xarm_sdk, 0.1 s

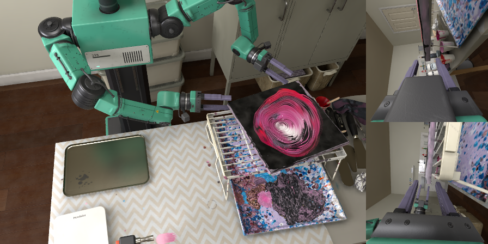R 316 373 145, 23 97 0, 0 0 -100, 46. L 236 636 150, 79 61 -10, -10 -4 -99, 46. Camera 1003 90 1038, -57 10 -81, 17 98 -1
right.set_servo_cartesian([315.8, 373.0, 144.6, -89.9, 0.0, -13.1])
right.set_gripper_position(489)
left.set_servo_cartesian([235.9, 636.1, 149.8, -95.7, 1.6, -52.4])
left.set_gripper_position(489)

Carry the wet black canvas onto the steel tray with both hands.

right.set_servo_cartesian([318.6, 382.3, 145.0, -89.9, 0.0, -13.1])
left.set_servo_cartesian([245.0, 640.4, 147.7, -92.6, 0.6, -59.8])
